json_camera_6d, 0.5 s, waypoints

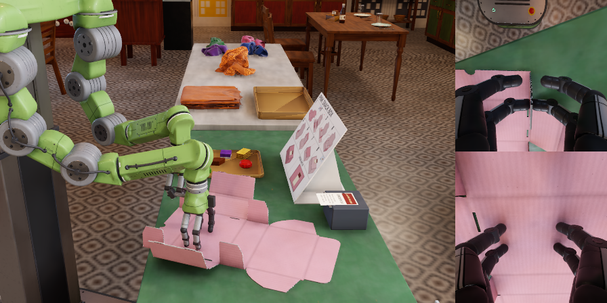R -84 243 1435, 1 92 39, 34 -37 87, 74, tips 19 -44 146, 18 45 146, -18 44 147, -18 -47 146. L -148 138 1595, -1 92 39, 34 -36 87, 23, tips 18 20 131, 18 -20 131, -18 -8 127, -18 8 127. Base. Camera 797, 1 -92 -39
{"right": {"position": [-0.084, 0.243, 1.435], "rotation": [-0.942, -0.121, 0.313, 0.336, -0.368, 0.867], "gripper": 0.074, "thumb": [0.019, -0.044, 0.146], "index": [0.018, 0.045, 0.146], "middle": [-0.018, 0.044, 0.147], "ring": [-0.018, -0.047, 0.146]}, "left": {"position": [-0.148, 0.138, 1.595], "rotation": [-0.941, -0.136, 0.311, 0.339, -0.362, 0.868], "gripper": 0.023, "thumb": [0.018, 0.020, 0.131], "index": [0.018, -0.020, 0.131], "middle": [-0.018, -0.008, 0.127], "ring": [-0.018, 0.008, 0.127]}, "base": [0.000, 0.000, 0.000]}

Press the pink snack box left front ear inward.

{"right": {"position": [-0.092, 0.257, 1.439], "rotation": [-0.943, -0.139, 0.303, 0.333, -0.362, 0.871], "gripper": 0.058, "thumb": [0.019, -0.043, 0.146], "index": [0.018, 0.040, 0.147], "middle": [-0.018, 0.044, 0.147], "ring": [-0.018, -0.052, 0.147]}, "left": {"position": [-0.128, 0.134, 1.584], "rotation": [-0.941, -0.136, 0.311, 0.339, -0.364, 0.868], "gripper": 0.023, "thumb": [0.019, 0.019, 0.130], "index": [0.018, -0.020, 0.131], "middle": [-0.018, 0.001, 0.120], "ring": [-0.018, -0.001, 0.120]}, "base": [0.000, 0.000, 0.000]}
